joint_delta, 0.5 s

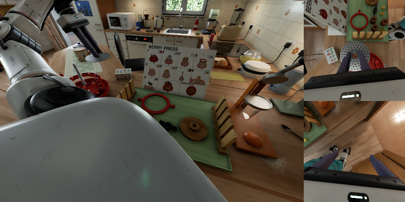R joints -12 131 47 106 137 -102 43, 331 -279 347, 0 0 -100, 0 -100 0, 128. L joints 66 112 -42 54 -71 115 -84, 175 704 270, 32 -26 -91, -63 -77 0, 31. Torso joints 398. Base. Head 58 44. Camera 114 70 471, 38 61 -70, 85 -53 0

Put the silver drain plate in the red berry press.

R502497499501499500500500 L495499508499499502502489 B500500597 E499500
